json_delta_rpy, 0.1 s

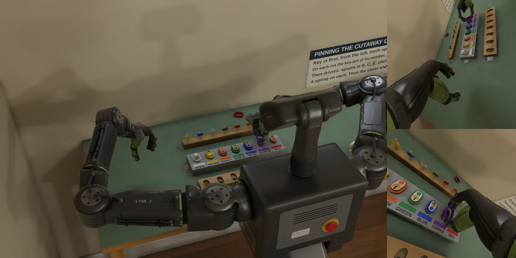R 490 -102 869, 0 0 -100, 100 1 0, 35, tips 14 22 124, 24 72 125, 6 72 125, -10 43 56, -22 42 51. L 450 340 953, -1 0 -100, -58 81 1, 50, tips 15 -15 125, 24 -79 125, 6 -80 126, -10 -40 66, -21 -39 59. Base. Camera -745 488 1998, 75 -20 -63, -29 -96 -4

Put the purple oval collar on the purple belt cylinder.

{"right": {"grip": 0.21}}
